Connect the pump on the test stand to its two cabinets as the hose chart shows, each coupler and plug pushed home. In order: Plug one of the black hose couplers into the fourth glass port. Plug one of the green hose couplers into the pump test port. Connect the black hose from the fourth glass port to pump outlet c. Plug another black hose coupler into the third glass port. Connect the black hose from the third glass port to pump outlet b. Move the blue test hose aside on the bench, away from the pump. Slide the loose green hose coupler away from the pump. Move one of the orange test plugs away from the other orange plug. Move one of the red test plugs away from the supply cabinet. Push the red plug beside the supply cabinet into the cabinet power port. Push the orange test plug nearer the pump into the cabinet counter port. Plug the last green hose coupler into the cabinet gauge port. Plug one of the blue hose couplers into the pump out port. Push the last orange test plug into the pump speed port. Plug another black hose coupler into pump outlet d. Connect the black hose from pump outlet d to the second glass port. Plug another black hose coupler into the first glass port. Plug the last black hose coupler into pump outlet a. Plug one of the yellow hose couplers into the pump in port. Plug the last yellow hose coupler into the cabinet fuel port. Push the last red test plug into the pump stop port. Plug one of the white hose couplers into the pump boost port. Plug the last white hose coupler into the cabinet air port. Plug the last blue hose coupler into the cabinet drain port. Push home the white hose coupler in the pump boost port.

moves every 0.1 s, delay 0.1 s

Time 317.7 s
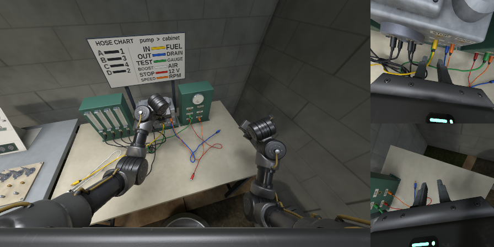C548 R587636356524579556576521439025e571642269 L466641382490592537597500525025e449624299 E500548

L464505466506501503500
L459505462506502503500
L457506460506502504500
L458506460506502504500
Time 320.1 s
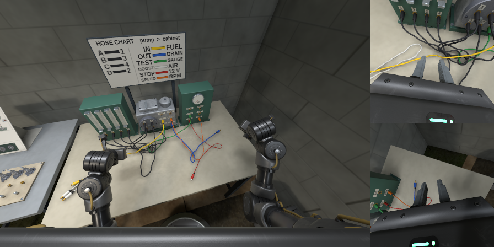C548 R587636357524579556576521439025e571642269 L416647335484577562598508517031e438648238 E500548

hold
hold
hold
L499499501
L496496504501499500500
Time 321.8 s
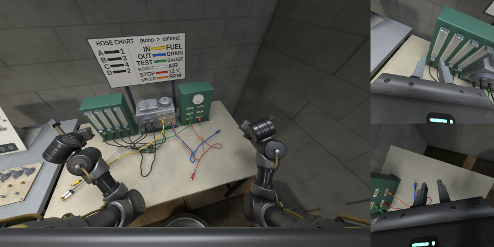C548 R587636356524579556576521439025e572642269 L376618348460548578588497547031e447640273 E500548

L458510474503480496500e514473544
L470525474500479492500e515469544
L480545479495476486500e514467542
L489562486489473482500e511468537
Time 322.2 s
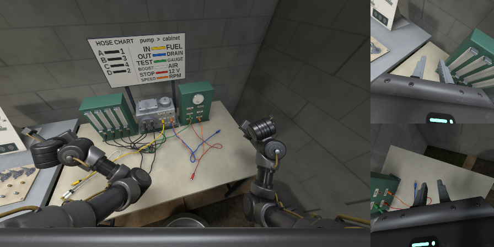C548 R587636357524579556576521439025e572642269 L358619339443547568572489568031e452630290 E500548

L496569485485470479500e506471531
L496565475486466479500e498477525
L493556463490460481500e491482520
L491547456493458485500e487487516
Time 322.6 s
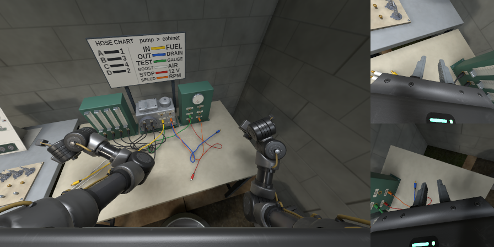C548 R587636356524579556576521439025e571642269 L355644332438571535537487592031e455620302 E500548

L494538457494459490500e486489513
L499531461495463493500e488491511
L503524468495469496500e490493509
L505518473495475498500e491494508
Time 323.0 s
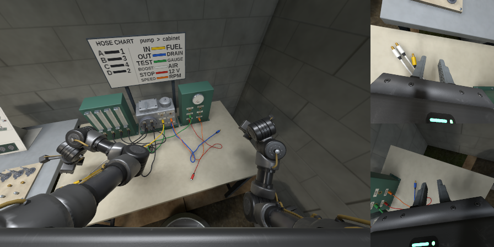C548 R587636357524579556576521439025e572642269 L352661316443582495481493598031e450616307 E500548

L505513480495481499500e493495506
L504508485497486500500e494496504
L502504491498492500500e496497502
L501502496499496500500
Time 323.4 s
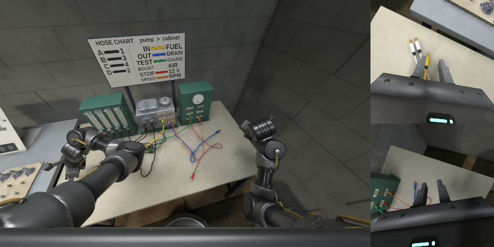C548 R587636357524579556576521439025e571642269 L354667307449582474454499589031e447613310 E500548

hold
hold
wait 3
L499500500
hold
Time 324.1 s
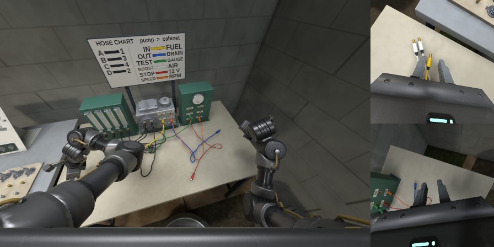C548 R587636356524579556576521439025e572642269 L354667306450582472451500587031e447613310 E500548

hold
hold
L502500500
L503500500e505495503
L505500500500501500500e507493505
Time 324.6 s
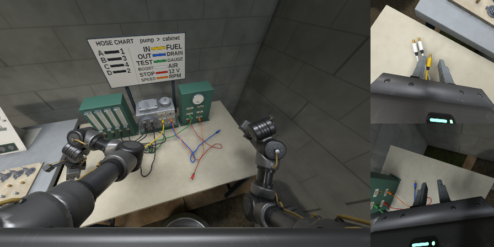C548 R587636357524579556576521439025e572642269 L354667306450582472451500587031e447613310 E500548

L505500501e508493505
L505499500
L504500500
L502500500
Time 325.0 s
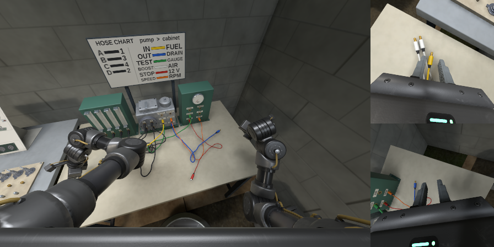C548 R587636356524579556576521439025e571642269 L356667306450582472452500588031e449611311 E500548

hold
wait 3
L498502499
L494505497500500500492
L490511493
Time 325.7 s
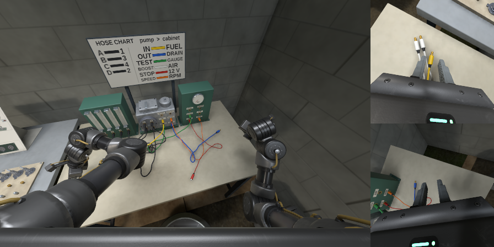C548 R587636357524579556576521439025e571642269 L356667306450582472452500588031e450611311 E500548

L487515491500500500489
L487516492
L490515495
L494514497
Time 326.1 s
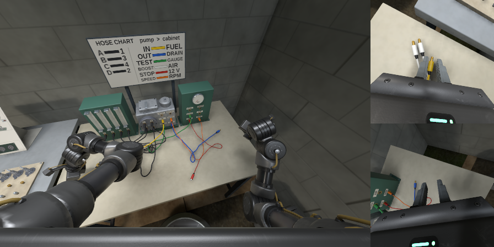C548 R587636357524579556576521439025e571642269 L352673304450582472452500587020e445614309 E500548

L498513498
L500509500
L501506500
L503504501
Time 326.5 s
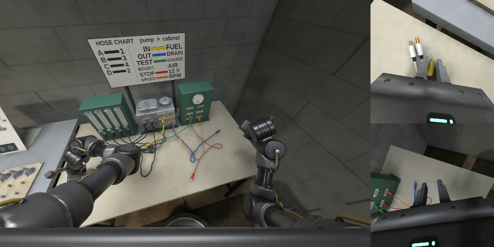C548 R587636357524579556576521439025e571642269 L350677303450582472452500587020e443616308 E500548

L506504503
L509504505
L512504507
L512504507
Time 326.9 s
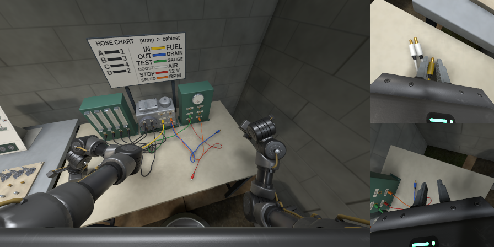C548 R587636357524579557576521439025e571642269 L351677304449581472452500588020e445616308 E500548

L510504506
L507504503
L504504502501500499479
hold
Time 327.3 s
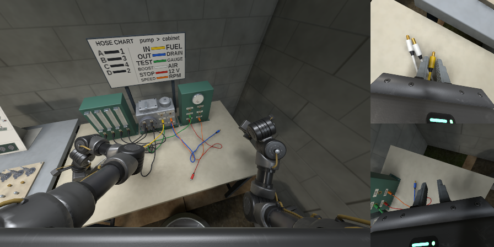C548 R587636357524579556576521439025e571642269 L354677305449581472452500588020e447616308 E500548

hold
hold
hold
hold
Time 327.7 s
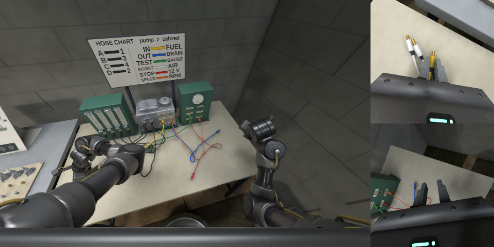C548 R587636357524579557576521439025e571642269 L355677305449581471452501588013e447616308 E500548

hold
hold
hold
hold
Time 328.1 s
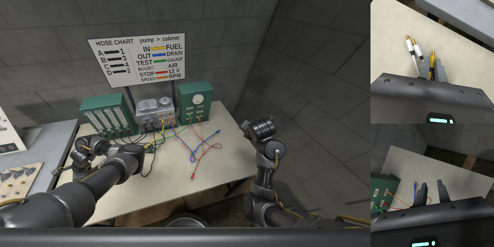C548 R587636357524579557576521439025e571642269 L355677305449581471452501588013e447616308 E500548

hold
hold
hold
hold
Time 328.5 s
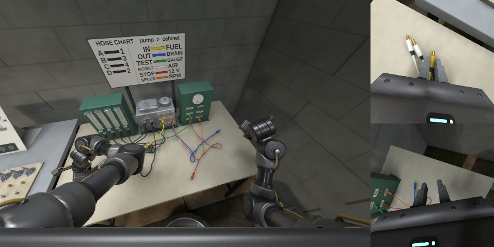C548 R587636357524579557576521439025e571642269 L355677305449581471452501588013e447616308 E500548

hold
hold
hold
hold
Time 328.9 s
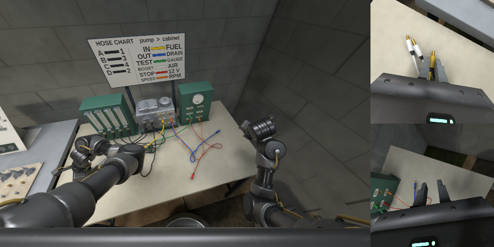C548 R587636357524579557576521439025e571642269 L355677305449581471452501588013e447616308 E500548

hold
hold
hold
hold
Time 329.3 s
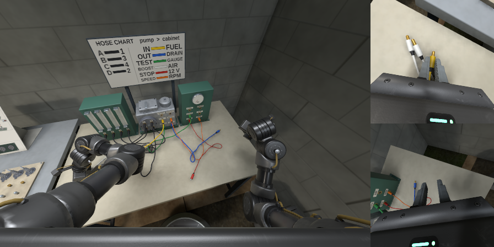C548 R587636357524579557576521439025e571642269 L355677305449581471452501588013e447616308 E500548

hold
hold
hold
hold
hold
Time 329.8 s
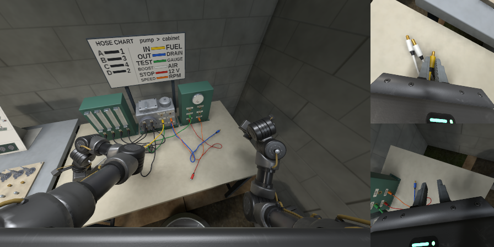C548 R587636357524579557576521439025e571642269 L355677305449581471452501588013e447616308 E500548

hold
hold
hold
hold
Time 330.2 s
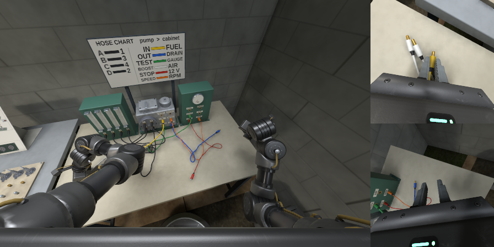C548 R587636357524579557576521439025e571642269 L355677305449581471452501588013e447616308 E500548

hold
hold
hold
hold
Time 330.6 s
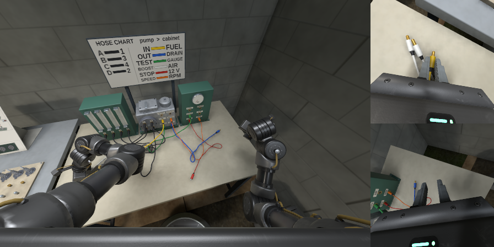C548 R587636357524579557576521439025e571642269 L355677305449581471452501588013e447616308 E500548

hold
hold
hold
hold
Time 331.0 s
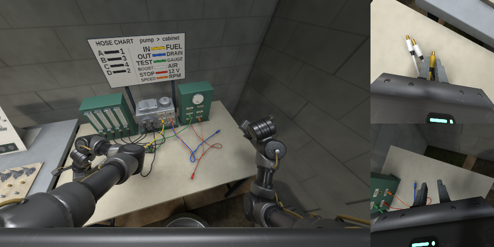C548 R587636357524579557576521439025e571642269 L355677305449581471452501588013e447616308 E500548

hold
hold
hold
hold
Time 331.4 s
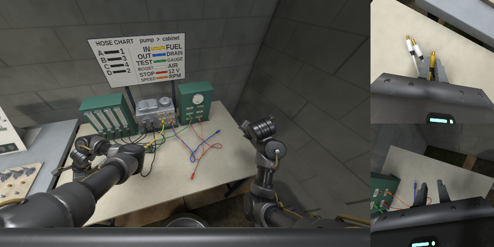C548 R587636357524579557576521439025e571642269 L355677305449581471452501588013e447616308 E500548

hold
hold
hold
hold
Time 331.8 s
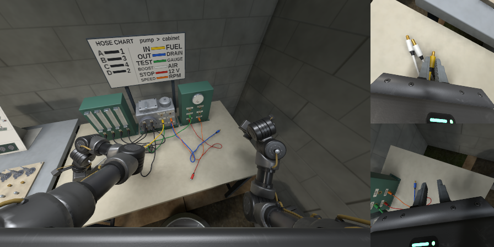C548 R587636357524579557576521439025e571642269 L355677305449581471452501588013e447616308 E500548

hold
hold
Le501497502
Le502488509
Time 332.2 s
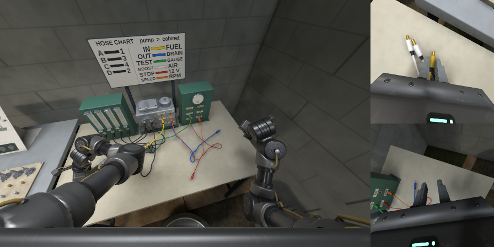C548 R587636357524579557576521439025e571642269 L355677305449581471452501588013e447616308 E500548

Le502480516
Le502475519
Le500473520
Le498472519
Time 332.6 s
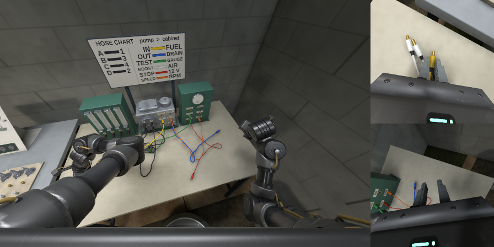C548 R587636357524579557576521439025e571642269 L354678305449581471452501588013e448609313 E500548

Le495472518
Le493472517
Le491473515
L502501503e493476512
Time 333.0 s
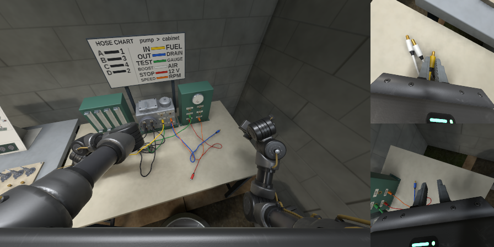C548 R587636357524579557576521439025e571642269 L354677305449581471452501588013e446597321 E500548

L502497503e497482508
L503490503e502485506
L504482504500501500500
L506478506500504501500
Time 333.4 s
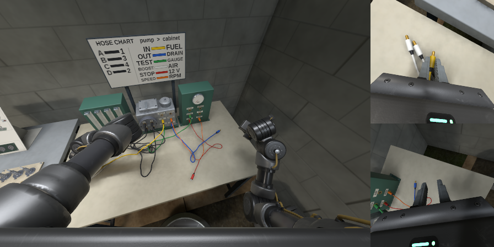C548 R587636356524579556576521439025e572642269 L356675306450582472452500588013e446590324 E500548

L507478509499507502500
L507484513498511503500
L507489516498515503500
L506493519499517504500
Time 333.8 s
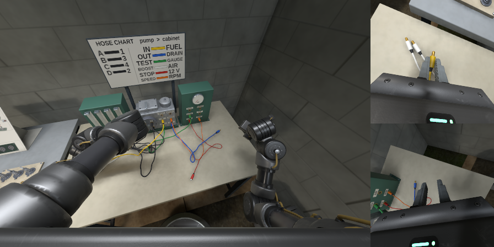C548 R587636357524579556576521439025e572642269 L358668310444580477462500593013e452586325 E500548

L507493519499517504500
L507494519499517504500
L508494520499518505500e523505491
L508495520500518505500e519497495
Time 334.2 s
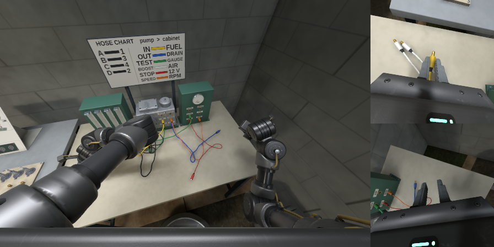C548 R587636357524579556576521439025e572642269 L361665318436577491486500599013e462588321 E500548

L508494520500518505500e512484502
L507494518500516504500e506479506
L507495516500515504500e503481506
L505496512501511503500e502489503
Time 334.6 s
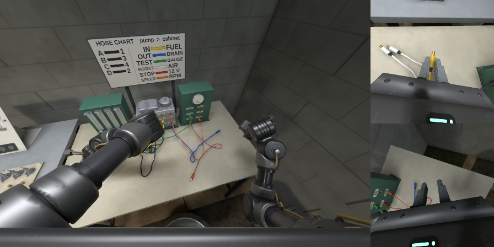C548 R587636356524579556576521439025e572642269 L364662326431572506509500600013e467583321 E500548

L504497509501507502500e501492502
hold
L501500501500502500500
hold
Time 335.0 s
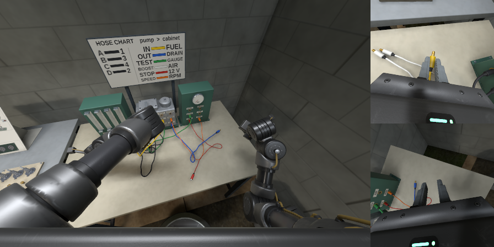C548 R587636357524579556576521439025e571642269 L366662329430571513518500598013e468580322 E500548

L500500500500500500500
hold
L500500500
L499499500
L498498501501502500500
